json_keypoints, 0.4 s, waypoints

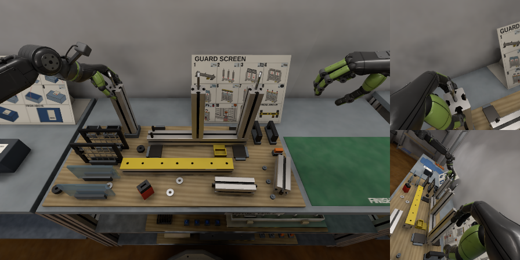R 466 -340 344, 12 32 -94, 32 88 34, 46, tips 15 16 124, 23 77 125, 6 77 125, -10 40 66, -21 39 59. L 619 276 241, 0 -42 -91, -100 0 0, 38, tips 14 -19 124, 23 -72 125, 6 -72 125, -10 -40 57, -21 -41 52. Base. Head 0 49. Camera 103 0 626, 66 0 -75, 0 -100 0
{"right": {"points": [451.4, -378.4, 457.2, 454.9, -369.0, 333.2, 476.2, -310.9, 355.7], "thumb": [14.9, 16.5, 124.2], "index": [23.5, 77.1, 125.1], "middle": [5.9, 77.3, 125.2], "ring": [-10.0, 40.0, 66.5], "little": [-21.3, 38.9, 59.4]}, "left": {"points": [619.0, 326.0, 349.6, 590.5, 275.4, 240.7, 648.3, 275.6, 240.8], "thumb": [14.0, -19.4, 124.3], "index": [23.4, -72.2, 125.3], "middle": [5.9, -72.4, 125.4], "ring": [-10.1, -40.5, 57.2], "little": [-21.5, -40.8, 51.8]}, "base": [0.0, 0.0, 0.000], "head": [0.000, 0.849]}

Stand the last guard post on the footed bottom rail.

{"right": {"points": [450.4, -378.7, 457.5, 454.0, -369.3, 333.4, 475.4, -310.9, 356.1], "thumb": [14.7, 16.0, 124.1], "index": [23.5, 76.4, 125.2], "middle": [6.0, 77.5, 124.9], "ring": [-9.6, 40.1, 66.4], "little": [-21.1, 38.9, 59.3]}, "left": {"points": [597.4, 282.3, 422.5, 576.6, 231.7, 313.6, 619.2, 231.8, 313.7], "thumb": [17.5, -44.9, 117.8], "index": [22.4, -59.7, 122.3], "middle": [5.9, -60.4, 121.4], "ring": [-10.0, -42.4, 56.2], "little": [-21.3, -41.7, 51.1]}, "base": [-0.2, -0.1, 0.000]}
